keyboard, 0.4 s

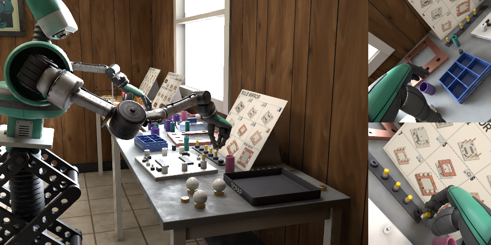R 127 380 1514, -2 100 0, 80 1 60, 3, tips 16 36 124, 24 56 125, 6 53 125, -10 41 57, -22 41 51. L -223 306 1864, 1 100 -1, -99 1 -12, 96, tips 15 12 123, 21 -106 124, 4 -106 125, -13 -107 122, -28 -104 102. Base. Camera 1222, 0 19 98, 100 1 0

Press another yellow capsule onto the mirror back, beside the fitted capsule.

R> a57 r19 s57 q1 x3 thumb 0 3 -1 index 0 -1 0 middle 0 -2 0 ring 0 1 -1
